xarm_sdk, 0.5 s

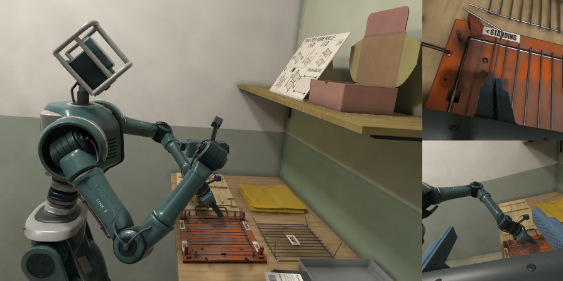R 417 -148 442, -2 100 -9, 100 1 0, 110. L 560 183 62, 63 0 -78, 1 -100 0, 2. Base. Camera 285 -1214 691, 14 97 -21, 99 -13 9
right.set_servo_cartesian([417.2, -147.7, 441.6, -177.1, -84.6, 88.0])
right.set_gripper_position(850)
left.set_servo_cartesian([559.8, 183.0, 62.1, 179.9, -38.9, 0.4])
left.set_gripper_position(16)
base.move(0.0, 0.0, 0.0)

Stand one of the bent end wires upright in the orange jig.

left.set_servo_cartesian([558.6, 205.2, 32.6, 179.9, -38.9, 0.4])
left.set_gripper_position(0)
base.move(0.0, 0.2, 0.0)
